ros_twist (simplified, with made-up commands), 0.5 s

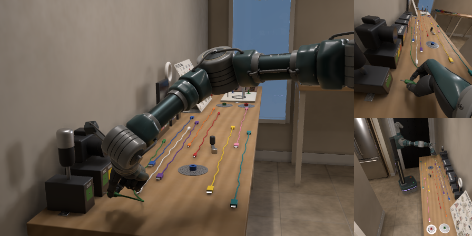R 590 -373 55, 41 -27 -87, -56 -83 0, 2, tips 18 34 124, 16 57 125, 6 45 62, -10 43 56, -22 42 51. Base. Camera 534 540 454, -11 -97 -23, -99 12 -2

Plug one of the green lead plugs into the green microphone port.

twist: {linear: {x: 0.048, y: -0.017, z: -0.003}, angular: {x: -0.01, y: 0.01, z: 0.24}}
gripper: {position: 0.000}
thumb: {thumb_x: 0.000, thumb_y: 0.000, thumb_z: 0.000}
index: {index_x: 0.000, index_y: 0.000, index_z: 0.000}
middle: {middle_x: 0.000, middle_y: 0.000, middle_z: 0.000}
ring: {ring_x: 0.000, ring_y: 0.000, ring_z: 0.000}
little: {little_x: 0.000, little_y: 0.000, little_z: 0.000}
cmd_vel: {linear: {x: 0.000, y: 0.000}, angular: {z: 0.000}}
